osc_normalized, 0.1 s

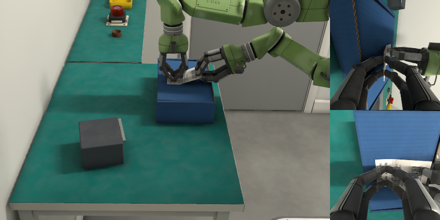R 591 -256 93, -4 0 -100, -100 0 4, 0, tips 18 -4 145, 18 6 145, -18 5 145, -18 -5 145. L 508 -257 107, 90 -1 -44, 44 0 90, 0, tips 19 3 146, 18 -7 145, -18 -6 146, -18 4 146. Base. Camera 637 880 749, -1 -82 -57, -100 0 2

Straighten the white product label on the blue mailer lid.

[-0.024, 0.000, -0.002, 0.000, 0.000, 0.000, 1.00, 0.000, 0.000, 0.000, 0.000, 0.000, 0.000, 0.000, 0.000, 0.000, 0.000, 0.000, 0.000, 0.003, 0.000, 0.001, 0.000, 0.000, 0.000, 1.00, 0.000, 0.000, 0.000, 0.000, 0.000, 0.000, 0.000, 0.000, 0.000, 0.000, 0.000, 0.000, 0.000, 0.000, 0.000]
